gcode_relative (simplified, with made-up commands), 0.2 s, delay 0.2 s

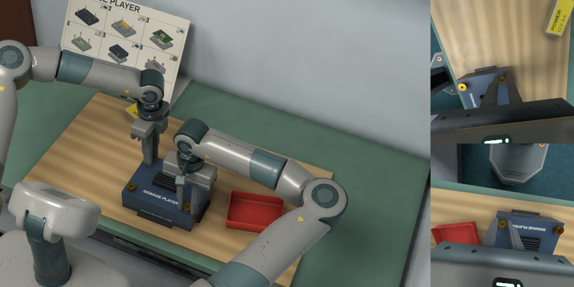R 502 -82 893, 0 0 -100, -1 100 0, 24. L 614 86 893, 0 0 -100, 100 -2 0, 22. Base. Camera -455 -482 2214, 65 23 -72, 40 -91 7

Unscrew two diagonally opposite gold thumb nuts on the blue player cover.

T1 G91 G1 X0.0 Y0.0 Z0.0 A0.0 B0.0 C-0.9 S13.3
T2 G91 G1 X0.0 Y0.0 Z0.0 A0.0 B0.0 C-1.0 S13.3
